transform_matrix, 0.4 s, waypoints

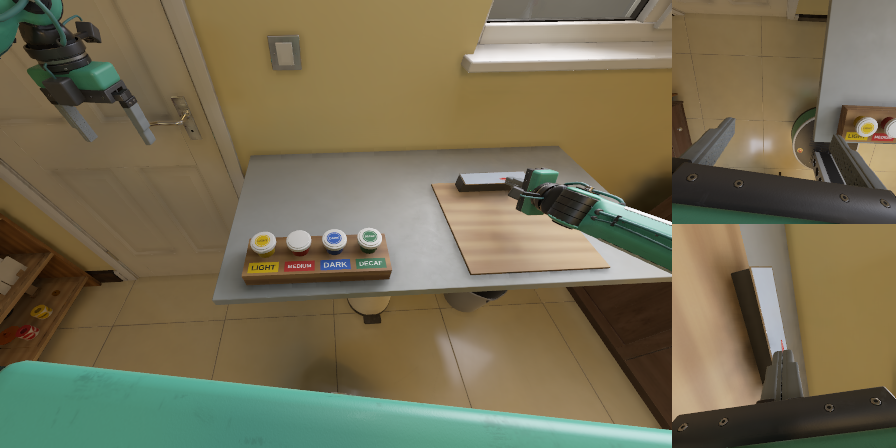R 752 -439 92, 90 13 -41, 41 6 91, 0. L 544 464 311, 0 0 -100, 0 -100 0, 110. Base. Camera 132 7 580, 65 6 -76, 9 -100 0
right matrix: -0.140 0.406 0.903 0.752 0.990 0.062 0.125 -0.439 -0.005 0.912 -0.411 0.092; gripper: 0.000
left matrix: 1.000 0.001 -0.002 0.544 0.001 -1.000 0.000 0.464 -0.002 0.000 -1.000 0.311; gripper: 0.110
base: 0.000 0.000 0.000

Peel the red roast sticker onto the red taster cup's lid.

right matrix: -0.139 0.521 0.842 0.711 0.990 0.081 0.114 -0.343 -0.009 0.850 -0.527 0.102
left matrix: 1.000 0.001 -0.002 0.544 0.001 -1.000 -0.001 0.464 -0.002 0.001 -1.000 0.311
